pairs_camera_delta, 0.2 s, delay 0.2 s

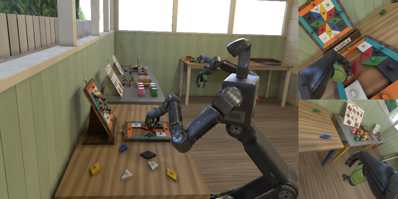R 394 -102 2030, -4 96 27, -68 -22 69, 31, tips 15 24 124, 24 70 125, 6 70 125, -10 40 66, -22 39 59. L 15 163 1643, -10 90 42, 99 13 -2, 6, tips 15 -34 124, 24 -55 125, 7 -57 125, -10 -43 57, -22 -41 52. Base. Camera 666, 3 -96 -27

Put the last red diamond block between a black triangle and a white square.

R: position x=+0 y=+0 z=+0 rotation rx=+0.1 ry=+0.0 rz=+0.0 grip=+1 thumb thumb_x=+0 thumb_y=+0 thumb_z=+0 middle middle_x=+1 middle_y=+0 middle_z=+0 ring ring_x=+0 ring_y=+0 ring_z=+0 little little_x=+0 little_y=+0 little_z=+0 | L: position x=+2 y=+1 z=+1 rotation rx=-0.2 ry=+2.2 rz=+0.6 grip=-6 thumb thumb_x=+0 thumb_y=-7 thumb_z=-2 index index_x=-1 index_y=+2 index_z=-1 middle middle_x=+0 middle_y=+4 middle_z=-2 ring ring_x=+0 ring_y=+0 ring_z=+0 little little_x=+0 little_y=+0 little_z=+0 | base forward=+0 left=+0 turn_left=+0.0
